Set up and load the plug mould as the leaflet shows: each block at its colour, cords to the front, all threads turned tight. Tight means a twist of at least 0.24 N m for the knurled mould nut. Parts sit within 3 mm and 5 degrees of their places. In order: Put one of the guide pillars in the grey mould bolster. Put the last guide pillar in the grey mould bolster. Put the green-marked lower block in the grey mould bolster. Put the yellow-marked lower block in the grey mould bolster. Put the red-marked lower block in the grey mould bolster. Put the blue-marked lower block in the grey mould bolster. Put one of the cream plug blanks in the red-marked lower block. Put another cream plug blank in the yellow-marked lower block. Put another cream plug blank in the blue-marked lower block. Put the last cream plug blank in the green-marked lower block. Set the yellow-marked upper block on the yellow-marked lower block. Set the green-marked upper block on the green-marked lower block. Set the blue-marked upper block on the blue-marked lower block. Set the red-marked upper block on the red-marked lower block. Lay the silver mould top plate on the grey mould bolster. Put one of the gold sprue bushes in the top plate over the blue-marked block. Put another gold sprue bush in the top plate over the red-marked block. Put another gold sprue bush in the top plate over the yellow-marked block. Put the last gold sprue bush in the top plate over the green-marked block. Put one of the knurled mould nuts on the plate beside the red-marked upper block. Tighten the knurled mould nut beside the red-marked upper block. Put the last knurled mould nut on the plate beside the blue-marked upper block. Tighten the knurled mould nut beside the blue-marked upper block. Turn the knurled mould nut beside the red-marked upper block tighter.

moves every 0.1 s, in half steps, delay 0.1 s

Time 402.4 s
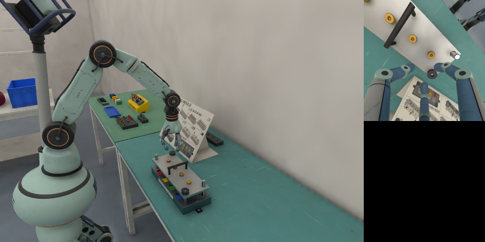C523 R487649523500600500430500571048t500468647i528516647m472516647e422532503

R491506540500412502500
R491518538500416500500
R493532534500424500500
R495536522500450500500
R498534510500478500500
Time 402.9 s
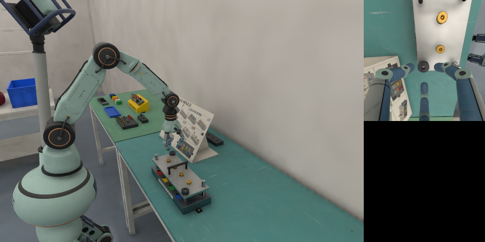C523 R485655533500600500400500500048t500468647i528516647m472516647e424535509

R500522502500492500500
hold
hold
hold
hold
R500512500500502500500
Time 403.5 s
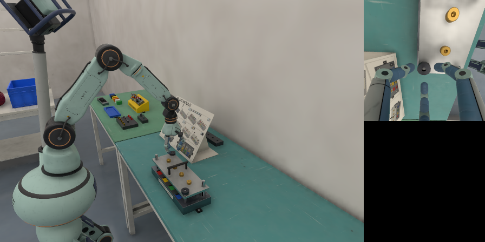C523 R485658534500600500400500496048t500468647i528516647m472516647e425536510

R500524500
R500528500502502500500
R500524502
R500514500500500500500
hold
